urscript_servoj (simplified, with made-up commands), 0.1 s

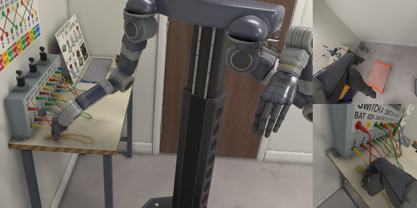R joints -85 -24 83 85 -15 -92 130, 351 -463 16, 24 -16 -96, -55 -84 0, 0, tips 17 42 107, 19 51 108, 7 45 62, -10 43 56, -22 42 51. L joints -75 -66 145 130 94 -111 14, 266 367 406, 0 0 -100, -100 0 0, 96, tips 15 12 123, 21 -106 124, 4 -106 125, -13 -107 122, -28 -104 102. Torso joints 701. Base. Camera 1074 550 885, -72 -48 -50, -58 81 5
right: servoj([-1.4868, -0.4196, 1.4557, 1.4869, -0.2641, -1.6027, 2.2663])
right: rq_move(255)
right: set_thumb([0.017, 0.042, 0.107])
right: set_index([0.019, 0.051, 0.108])
right: set_middle([0.007, 0.045, 0.062])
right: set_ring([-0.010, 0.043, 0.056])
right: set_little([-0.022, 0.042, 0.051])
left: servoj([-1.3160, -1.1597, 2.5345, 2.2706, 1.6445, -1.9398, 0.2372])
left: rq_move(0)
left: set_thumb([0.015, 0.012, 0.123])
left: set_index([0.021, -0.106, 0.124])
left: set_middle([0.004, -0.106, 0.125])
left: set_ring([-0.013, -0.107, 0.122])
left: set_little([-0.028, -0.104, 0.102])
set_torso([0.701])
set_base([0.000, 0.000, 0.0000])

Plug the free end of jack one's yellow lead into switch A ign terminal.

right: servoj([-1.4108, -0.4147, 1.4012, 1.4903, -0.2761, -1.5737, 2.2657])
right: set_thumb([0.018, 0.040, 0.105])
right: set_index([0.019, 0.055, 0.106])
right: set_middle([0.007, 0.045, 0.068])
right: set_ring([-0.010, 0.042, 0.059])
right: set_little([-0.021, 0.039, 0.055])
